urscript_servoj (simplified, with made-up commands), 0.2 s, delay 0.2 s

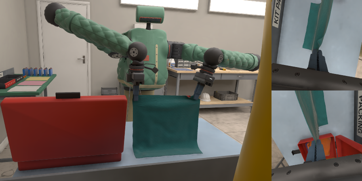R joints 119 45 -126 109 -76 70 146, 746 -241 261, 0 0 -100, 100 -1 0, 2. L joints 83 41 -82 107 94 -78 -28, 751 61 261, -1 -33 -94, -100 5 -1, 2. Torso joints 757. Base. Camera 1623 -450 504, -95 23 -22, 22 97 4
right: servoj([2.0683, 0.7941, -2.2018, 1.9082, -1.3266, 1.2154, 2.5398])
right: rq_move(251)
left: servoj([1.4553, 0.7111, -1.4252, 1.8680, 1.6449, -1.3579, -0.4825])
left: rq_move(250)
set_torso([0.757])
set_base([0.000, 0.000, 0.0000])

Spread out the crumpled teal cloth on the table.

right: servoj([2.0215, 0.8361, -2.2172, 2.0172, -1.4250, 1.1806, 2.6139])
right: rq_move(255)
left: servoj([1.4067, 0.7436, -1.4636, 1.9735, 1.5701, -1.3288, -0.4682])
left: rq_move(255)
set_base([0.000, 0.000, 0.0005])
